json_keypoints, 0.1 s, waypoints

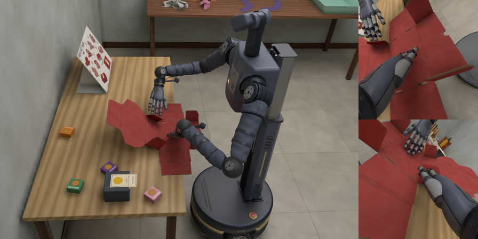R 476 -205 806, 15 15 -98, 10 98 16, 29, tips 55 104 74, 27 143 97, 4 152 103, -18 145 97, -40 123 85. L 375 100 786, -4 13 -99, -14 98 14, 28, tips 55 -104 74, 27 -141 100, 4 -153 103, -18 -145 97, -40 -123 85. Base. Camera 607 1453 2069, -12 -77 -62, -99 12 4
{"right": {"points": [457.6, -222.7, 923.3, 473.5, -229.0, 802.0, 478.5, -180.8, 810.1], "thumb": [55.4, 103.7, 73.9], "index": [26.9, 143.4, 96.6], "middle": [3.5, 152.4, 103.0], "ring": [-17.7, 144.9, 97.2], "little": [-39.8, 122.7, 85.2]}, "left": {"points": [380.0, 84.2, 905.1, 371.4, 123.6, 789.6, 378.3, 76.9, 783.0], "thumb": [55.2, -104.2, 74.2], "index": [26.6, -141.1, 100.1], "middle": [4.2, -152.7, 102.8], "ring": [-17.8, -145.0, 97.4], "little": [-40.1, -123.0, 84.7]}, "base": [0.0, 0.0, 0.000]}

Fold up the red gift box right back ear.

{"right": {"points": [465.4, -192.1, 893.5, 485.2, -201.3, 772.9, 488.8, -152.5, 779.9], "index": [27.4, 144.0, 96.4], "middle": [4.3, 152.6, 102.6], "ring": [-17.7, 145.0, 97.1], "little": [-39.7, 121.9, 85.9]}, "left": {"points": [382.0, 82.1, 896.8, 372.0, 120.7, 782.4, 376.7, 88.5, 775.9], "thumb": [54.8, -104.1, 74.3], "index": [26.9, -143.9, 95.9], "middle": [2.4, -136.1, 117.6], "ring": [-17.0, -144.0, 97.5]}}
